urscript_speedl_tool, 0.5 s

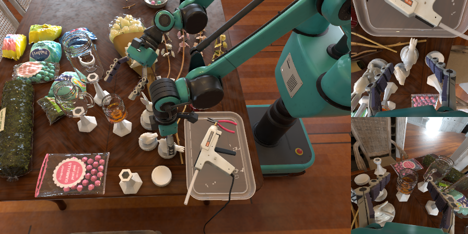R -181 577 454, -56 47 -68, -77 0 63, 101. L -24 695 325, 0 100 0, 25 0 -97, 90. Camera 789, 0 86 51, 100 -1 0

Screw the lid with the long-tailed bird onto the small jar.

speedl(in_tool([-0.032, -0.001, 0.061, 0.01, 0.02, 0.01]), a=5) # right
rq_move(33) # right
speedl(in_tool([-0.001, -0.002, 0.068, 0.00, 0.00, 0.01]), a=5) # left
rq_move(57) # left
